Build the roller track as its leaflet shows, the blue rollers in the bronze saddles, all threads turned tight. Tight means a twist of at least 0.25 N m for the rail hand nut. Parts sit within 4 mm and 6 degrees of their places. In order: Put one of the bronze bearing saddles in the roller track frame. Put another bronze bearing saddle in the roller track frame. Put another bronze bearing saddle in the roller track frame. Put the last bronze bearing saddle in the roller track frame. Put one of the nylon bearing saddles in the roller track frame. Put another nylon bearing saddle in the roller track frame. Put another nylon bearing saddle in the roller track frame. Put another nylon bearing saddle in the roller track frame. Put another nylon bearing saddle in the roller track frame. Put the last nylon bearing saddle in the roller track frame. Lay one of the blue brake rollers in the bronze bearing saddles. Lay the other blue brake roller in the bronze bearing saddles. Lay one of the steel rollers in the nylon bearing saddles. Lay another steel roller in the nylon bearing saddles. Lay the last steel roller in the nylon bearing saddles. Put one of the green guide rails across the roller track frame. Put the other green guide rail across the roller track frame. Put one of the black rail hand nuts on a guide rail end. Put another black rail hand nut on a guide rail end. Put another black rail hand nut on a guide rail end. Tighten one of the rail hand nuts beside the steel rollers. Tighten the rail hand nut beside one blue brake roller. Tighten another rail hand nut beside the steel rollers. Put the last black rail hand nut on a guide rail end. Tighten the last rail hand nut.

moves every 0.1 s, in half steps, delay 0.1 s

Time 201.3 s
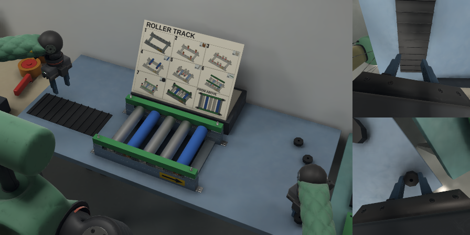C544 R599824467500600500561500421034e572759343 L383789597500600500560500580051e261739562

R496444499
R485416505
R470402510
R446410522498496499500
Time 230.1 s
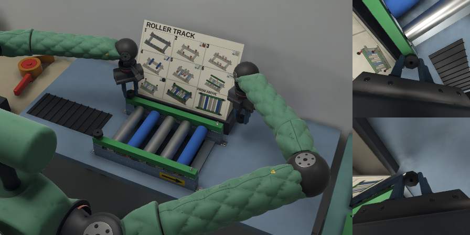C544 R554796559501600500575499434034e579725434 L450800599500600499406500466034e324730586

R404486504500492500500
R426498502500494500500
R448508501
R475510499
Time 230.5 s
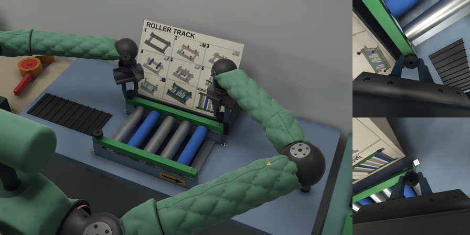C544 R537795560501600500579499438034e576722439 L450800599500600499406500466034e324730586

R490506498
hold
hold
hold
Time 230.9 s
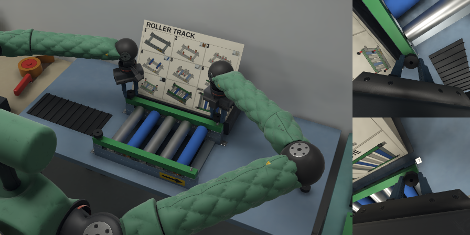C544 R535796560500600500579500438034e576723440 L450800599500600499406500466034e324730586

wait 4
R498498499
R499502497
R497504497
R497506497
R496506499
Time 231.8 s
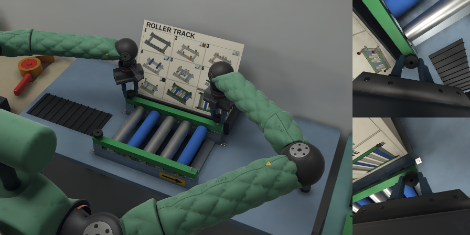C544 R535797559500600500579500438034e576723440 L450800599500600499406500466034e324730586

R496506499
R496506499
R499506497e495502518
R499504497
